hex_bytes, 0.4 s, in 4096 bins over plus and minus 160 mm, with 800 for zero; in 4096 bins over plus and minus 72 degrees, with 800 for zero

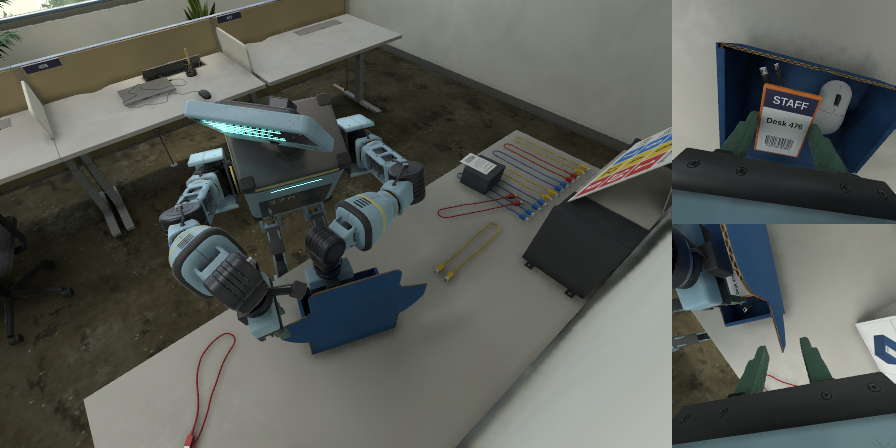R -139 664 319, 20 97 12, 31 5 -95, 42. L -39 802 452, 3 99 -10, 95 0 31, 63. Base. Camera 912, -3 74 67, 100 4 0

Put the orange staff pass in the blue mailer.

8008008008008008009F27B07F78D98077F680872C800800800
